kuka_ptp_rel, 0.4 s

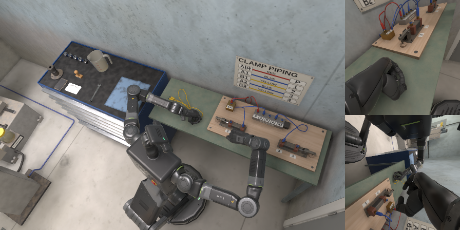R joints 123 74 -97 102 143 -77 -108, 425 -263 218, 50 36 -79, -58 82 0, 11, tips 18 28 106, 17 66 108, 7 44 74, -10 40 66, -21 39 60. L joints 87 49 -96 122 57 -45 65, 420 52 -18, -16 -32 -93, -89 45 0, 0, tips 18 -41 105, 19 -49 107, 7 -43 66, -10 -41 58, -21 -40 53. Torso joints 233. Base. Camera -91 -534 1594, 25 42 -87, 66 -73 -16

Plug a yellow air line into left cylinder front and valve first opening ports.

R: GRIP(11.4)
L: PTP_REL {A1 -0.96, A2 3.85, A3 0.24, A4 5.11, A5 -2.13, A6 -0.89, A7 1.44}
L: SET_thumb({thumb_x -1.2, thumb_y 5.3, thumb_z 2.9})
L: SET_index({index_x -1.1, index_y -4.6, index_z 3.5})
L: SET_middle({middle_x 0.1, middle_y -0.6, middle_z -4.6})
L: SET_ring({ring_x 0.2, ring_y -1.4, ring_z -3.1})
L: SET_little({little_x -0.6, little_y -1.5, little_z -2.4})
